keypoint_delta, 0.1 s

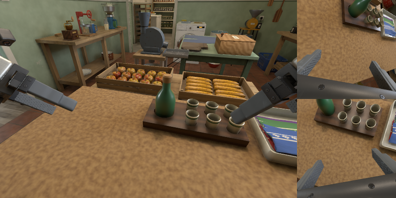R 202 144 189, -12 88 45, 97 0 25, 110. L -191 177 244, 62 74 28, 75 -45 -48, 110. Base. Head 15 33. Camera 1164, 0 54 84, 100 0 0

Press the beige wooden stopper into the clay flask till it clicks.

R501500495500500500500500500 L496500498500500500500500500 B500500500
